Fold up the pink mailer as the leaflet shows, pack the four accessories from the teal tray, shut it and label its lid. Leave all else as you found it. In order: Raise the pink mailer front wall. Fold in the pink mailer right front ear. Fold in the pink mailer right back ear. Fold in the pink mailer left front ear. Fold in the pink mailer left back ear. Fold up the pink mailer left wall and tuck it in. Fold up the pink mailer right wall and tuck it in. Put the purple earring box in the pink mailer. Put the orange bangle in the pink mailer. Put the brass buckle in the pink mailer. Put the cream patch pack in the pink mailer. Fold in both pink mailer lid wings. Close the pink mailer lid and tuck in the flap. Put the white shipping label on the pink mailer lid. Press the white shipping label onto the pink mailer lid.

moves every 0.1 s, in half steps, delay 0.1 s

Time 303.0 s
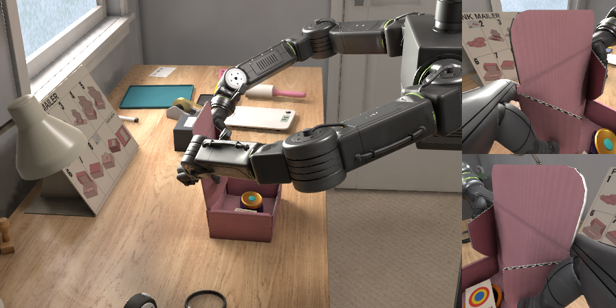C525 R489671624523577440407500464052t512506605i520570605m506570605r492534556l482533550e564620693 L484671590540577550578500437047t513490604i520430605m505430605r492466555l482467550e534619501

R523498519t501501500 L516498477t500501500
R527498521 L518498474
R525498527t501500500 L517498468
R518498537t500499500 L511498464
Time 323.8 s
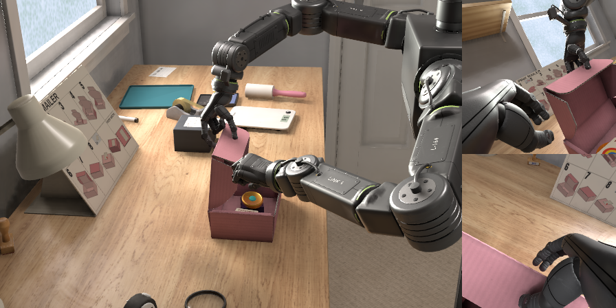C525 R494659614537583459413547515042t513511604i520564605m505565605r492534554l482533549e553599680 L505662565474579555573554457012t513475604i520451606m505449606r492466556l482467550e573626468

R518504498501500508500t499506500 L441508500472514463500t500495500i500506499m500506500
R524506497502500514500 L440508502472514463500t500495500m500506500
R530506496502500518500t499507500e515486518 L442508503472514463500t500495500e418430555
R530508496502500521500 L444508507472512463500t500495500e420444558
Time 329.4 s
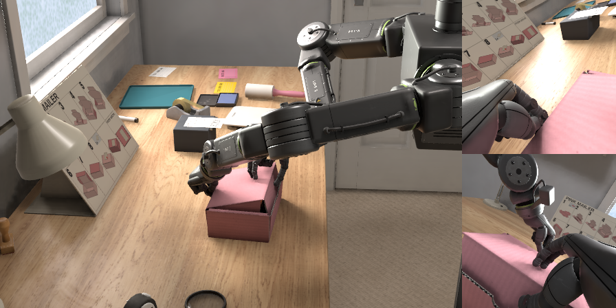C525 R519683608465588469406466507044t513510605i520563605m506569605r492533553l482533548e561622689 L486693611522594526577500436000t513453600i520462604m504468600r492464547l482465543e526617526

Rt499494500i500508501m500503501
Rt500497500i500506500l500500501 Li495513493
Rt499500500r500500501 L504498498
R510498500502500497500t500501500l501500501
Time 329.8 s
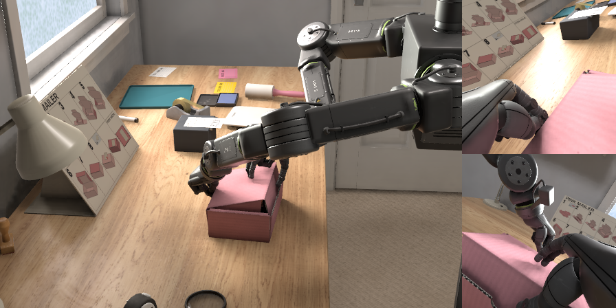C525 R519683608465588469406466507058t513503605i520573605m506574606r492533554l482533549e561622689 L486693611522594526577500436000t513453600i520462604m504468600r492464547l482465543e526617526

R516498502506502492500t500501500 Li495514492m499507495
R523500502510504490500
R523502502511504488500
R523506499508502486500
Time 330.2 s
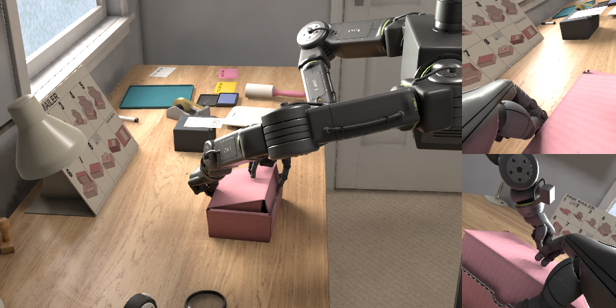C525 R521683609468590471405469507058t512504605i520574605m506574606r492533555l482533550e561621689 L486693610522594526577500436000t512453600i519463604m504468600r492464547l482465543e526617526

R520512499505500486500
R517518497502500487500 Lt503485491i497509495m500503498
R514522498499500487500m499495499e495498494 Lt505480486i495513493m499507495
R510522497498500489500e495498494 Lt504483490i497510495m500503497
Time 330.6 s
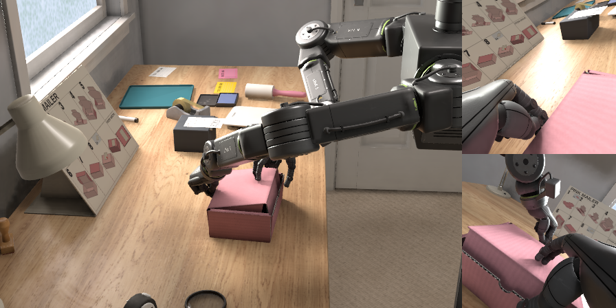C525 R524684609475593475403476507060t512504605i520574605m506578606r492533555l482533550e560621688 L486693610522594526577500436000t512453600i519463604m504468600r492464547l482465543e526617526

R507522497498500489500m499495499e496500495 Lt504482488i496511493m499504496
R506518499m499496500e500504497 Lt504484490i497510494m500503497
Rm499496500e500504497 Lt505480486i496513493m499506496
Li496512494
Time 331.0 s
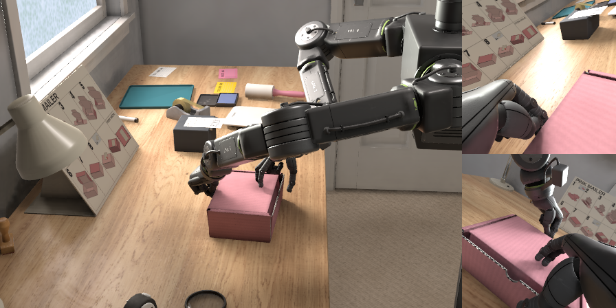C525 R525688608480594474402481507058t512504605i520574605m505575604r492533555l482533550e559621687 L486693610522594526577500436000t512453600i519463603m504468600r492464547l482465543e526617526

Rm500497501 Li496512493
hold
Li495513493m499508496
R503492500t500504500i500494500m500494500
R502470501501500498500t500510500i500489500m500490500 Li495512493
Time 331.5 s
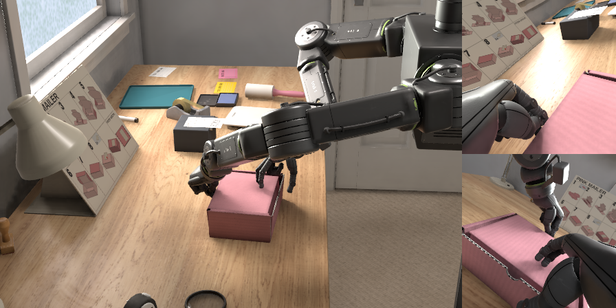C525 R525688608480594474402482507058t512504605i520574605m505574605r492533555l482533550e559621687 L486693610522594526577500436000t513452599i519463603m504468600r492464547l482465543e526617526

R500446514503502500500t500511500i500487500m500488500 L497492500t502496499i498504498m500497501
R495432545505504503500t500511500i500493500m500495500 L480478501t504480487i495513493m499507495r500501501l500500501
R490434581510506507500t500503500i500496500m500495500e547438562 L467456491498500503500t503486491i497508495m500502497
R487448608513506509500t500503500i500497500e567440574 L464432467494500505500t503488492i497509495m500502498r500500501e498462482
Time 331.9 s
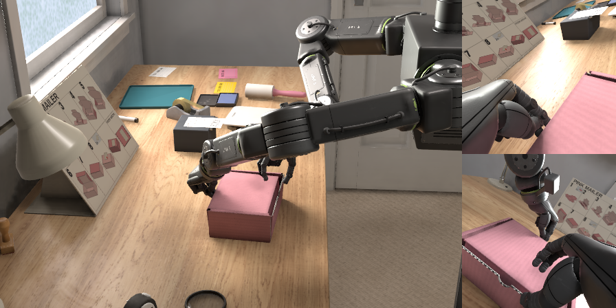C525 R525682611480595475402482508035t513515605i520562605m505562605r492533555l482533550e561617690 L485692610522594526577500436000t512453600i519462604m504468600r492464547l482465543e526617526

R484460623515506510500i500500501m500499500 L474420447490504508500t504488492i497509495
R485468629516508509500t501513497i500495499m500495498r500501499l500500499 L490426437489510509500t506481487i497513493m499506496
R484470631516508509500t500503500i500499500m500499500r500500501l500500501 L507444434488520511500i497512493r500500499l500500499
R483474632515508510500t501510498i500494499m500494499r500500499l500500499e613492562 L525464437485530511500
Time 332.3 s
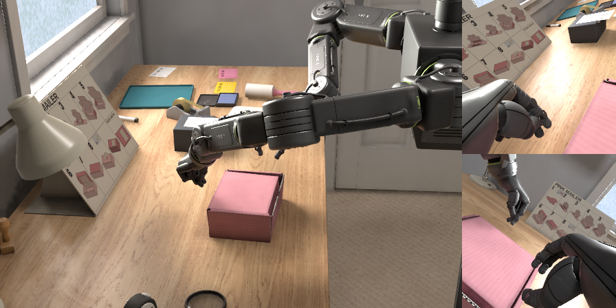C525 R522674631474595483403476510027t513520604i520559605m505559605r492534555l482533550e574608703 L480681604519596522576500435000t512451599i519464603m504468599r492464548l482465544e526610521

R480478633515508510500t499496501i500501501m500501501r500500501l500500501 L535480439482536512500i496511494r500499499
R476484632515508510500 L543488442481542513500t504483488m499505497
R470488633512508511500 L549492441479544512500
R466492632511506512500 L550494440479544512500t504484489e518486454
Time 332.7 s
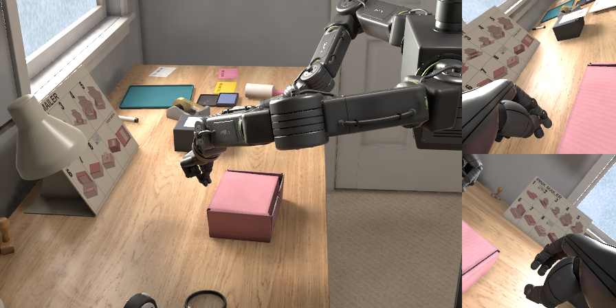C525 R519671650470595491405471512021t513524604i520557605m505557605r492534555l482533550e593607713 L483677594515598511565499424000t513450598i519463603m504469599r492464547l481465543e529606511

R462496630509506511500t500499500e566506514 L549496441479542512500t503486491i496510495m500503498e518482461
R461500632509506511500 L546496445481540513500t503487492
R460502630509506511500 L541498453483534510500t503488492i496510495
R460500630509506511500 L526496470t503489493i496509495m500502498r500501500
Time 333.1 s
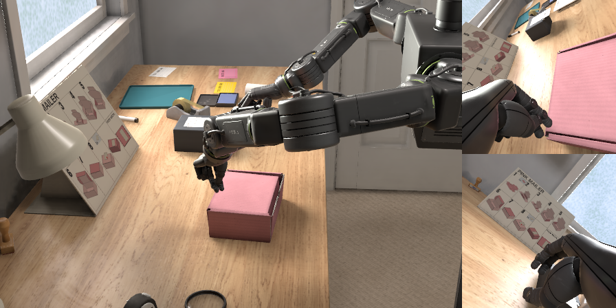C525 R512670675463593498408463513026t512520604i520558606m505558605r492534556l482533550e605608716 L492676583507600496542493410000t513450598i520462604m504468600r492463547l481465543e532603504

R461500629509506511500 L514500483494512501500r500501501l501500501
R461502629508506510500 L505500493t504486491i496510495m499504498
R462502620508506510500 Lt504483488i495511494m499506496
R469502600506504509500 Lt504485490i496511494m499505497r500499499l500500499
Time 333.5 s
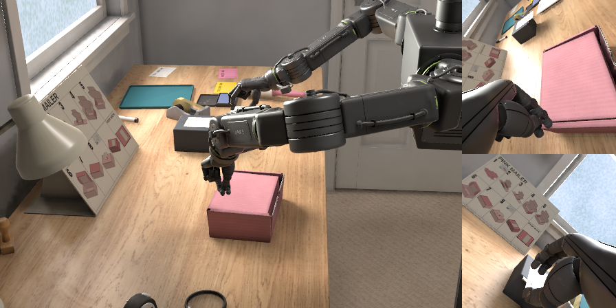C525 R505670697457590504411457514026t512520604i520558606m505558605r492534556l482533550e608609716 L494675579503599490533490406000t513450598i520463604m504468600r492464548l482465544e533602501

R477500574505504506500 Lt502492494i497509495m500501499r500500499
R488498541 Lt503490494i497509495m500502499l500501500
R496496517 Lt504486490i497512493m500504497l500500501
Lt505484489i497513493m499504497l500499500
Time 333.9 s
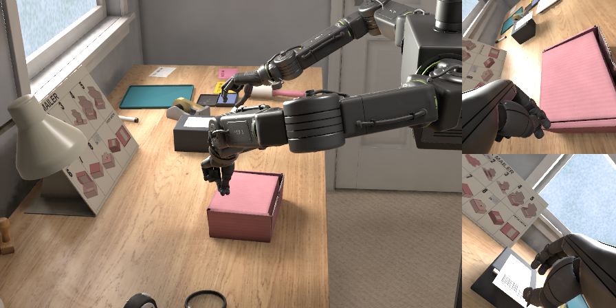C525 R500671711454589507412454514026t512520604i520558606m505558605r492534556l482533550e607610716 L494675579504599490533490406000t512449598i517463603m504469599r492464547l482465543e533602501

R501498498502500501500 Lt505485489r499499500l500499500
Li496511494
Lt504488492i496510494m500503498
Lt503489493i496510495
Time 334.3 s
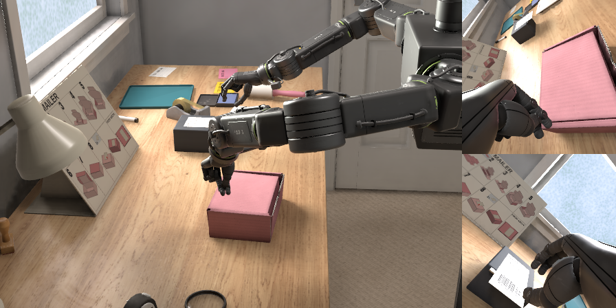C525 R500671712454588508413453514026t512520604i520558606m505558605r492534556l482533550e607610716 L494675579504599490533490406000t513447597i519463603m504469599r491464547l481465543e533602501

Lt504488491i496510494
Lt504487490i496511494m499504497
Lt504488492i496511494m499503498
R500498497 L502498497t504487490i496511493m499504497
Li496512493
hold
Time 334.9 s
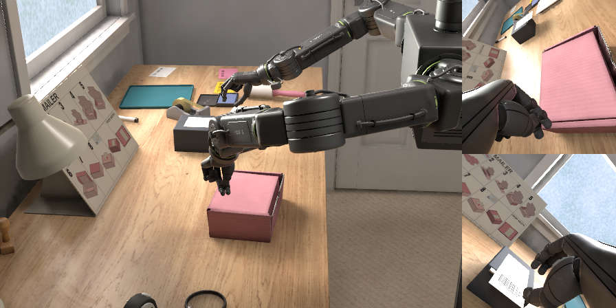C525 R500671712454588508413453514026t512520604i520558606m505558605r492534556l482533550e607610716 L494675579504599490533490406000t513447596i518464603m504470598r491464547l481465543e533602501

Lt504487491l500500499
Lr500500499
Li496511494
hold
R503512500502500511500 Lt504488491i496511494m500503498
R504528498503502524500 Lt504489492i496511494
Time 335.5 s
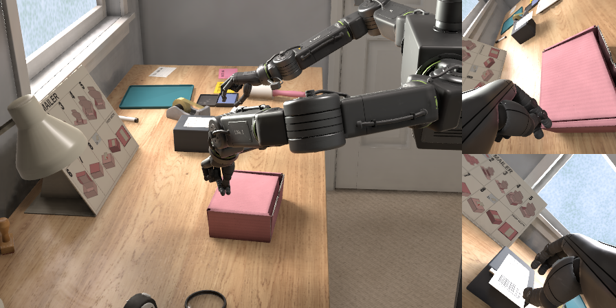C525 R500671712454588508413453514026t512520604i520558606m505558605r492534556l482533550e607610716 L494675579504599490533490406000t513447596i519463603m504470598r491464547l481465542e533602501

R506544499506502533500e496544495 Lt504487491
R507550497506500541500e489550492
R506552495508500545500e476550488
R507554493508498545500e472554485
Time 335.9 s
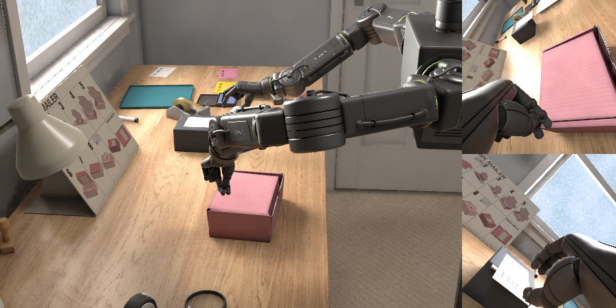C525 R500678713439578512423438514026t512520604i520558606m505558605r492534556l482533550e607616715 L494675579504599490533490406000t512446596i519463603m504470598r491464547l481465542e533602501

R503552492508498545500 Lm499504498
R500548493506498543500
R489538495503498534500 Lt504488492m499503498
R480526498502500521500 Lt503491494i497509495m500501499
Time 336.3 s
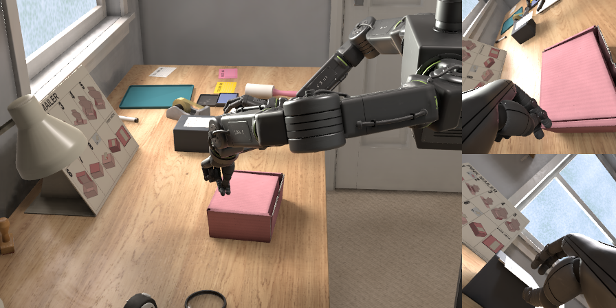C525 R499686713421560514441420510026t512520604i520558606m505558605r492534556l482533550e601625713 L494675579504599490533490406000t513447597i519463603m504470599r491464547l481465542e533602501

R469514503502500511500 Lt503492494r500500501l501500501
R466506503503502507500 Lt503491494i497510495m500502499
R473500503 Lt504487490i496512493m499504497
hold
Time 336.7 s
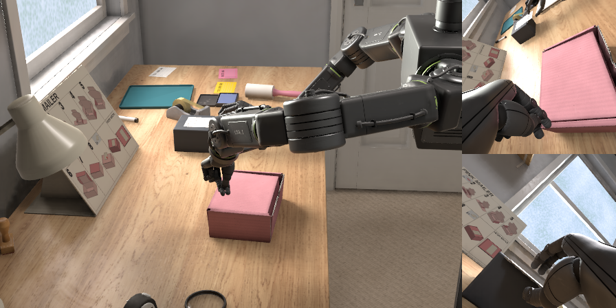C525 R494688713417554514447416509026t512520604i520558606m505558605r492534556l482533550e595632709 L494675579504599490533490406000t512447596i518463603m504470599r491464548l482465543e533602501

Lt504488492i496512494r500500499
Lt504488491
Lt503491494i496510495m500502499
Lt501502501i498505497m501496503r500500501l500501500
Lt502501501i497506497r500501501l500501501
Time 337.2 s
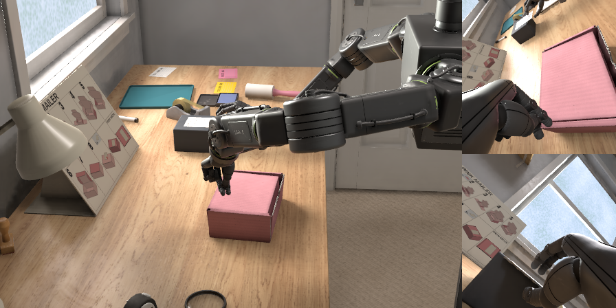C525 R493688713417553515448415509026t512520604i520558606m505558605r492534556l482533550e594632708 L494675579504599490533490406000t513447596i520462604m504470598r491464547l482465543e534602501

Lt501503502i498504498m501496503r500501502
Lt502491495i496510495m500502499r500500501
Lt502494496i497510495m500500499
Lt502496497i497508496m500499500
Lt503493495i497510495m500501499
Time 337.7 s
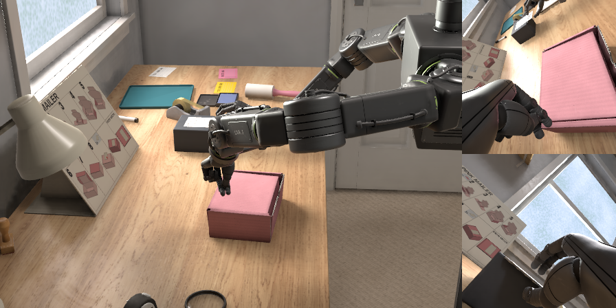C525 R493688713417553515448415509026t512520604i520558606m505558605r492534556l482533550e594632708 L494675579504599490533490406000t513446597i519462604m504469599r491464549l482466544e533602501

Lt504489492i497513493m500503498r500500499
Lt504488492l500500499
Rt500503500i500496499m500497500 Lt504488491r500500499l500499499
Rt500505500i500493499m500495500 Lr500499499
Ri500494500m500495500
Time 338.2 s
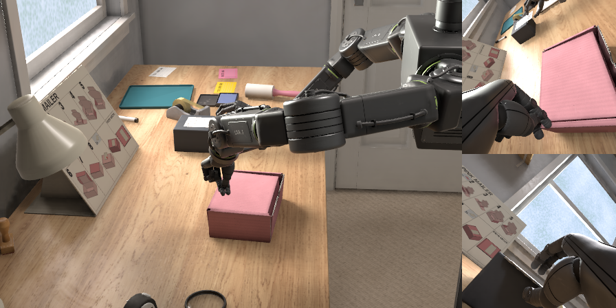C525 R493688713417553515448415509025t512520604i520557606m505558605r492534556l482533550e594632708 L494675579504599490533490406000t512446596i518463603m504470598r491464548l481465544e533602501

Rt500504500i500496500m500495500 Lt504489492
Rt500504500i500496500m500495500
Rt500504500i500495500m500495500
Rt500504500i500495500m500495500
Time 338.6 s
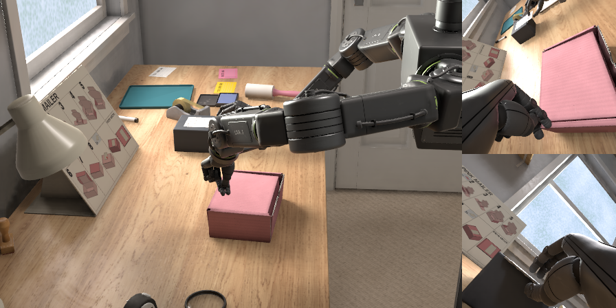C525 R493688713417553515447415509013t512526604i520551605m505551605r492534556l482533550e594632708 L494675579504599490533490406000t512446596i518463603m504470598r492463547l481465543e533602501

Rt500504500i500495500m500495500 Lr500500499
Rt500504500i500495500m500495500
Rt500504500i500496500m500495500
Rt500502500i500498500m500499500
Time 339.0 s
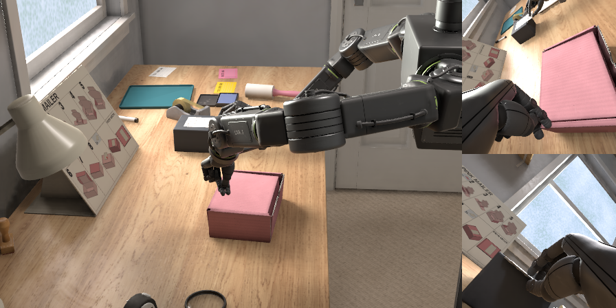C525 R493688713417553515448415509003t513530605i520545606m505545606r492534556l482533550e594632708 L494675579504599490533490406000t512446596i518463603m504470598r492464547l481465543e533602501

Rt501509497i499495498m500496497r500500499l500500499 L501500498
Rt502517493i498492496m499492495r500500497l500500498
Rt503522490i497489495m499489494
Rm499489494r500500497l501500498
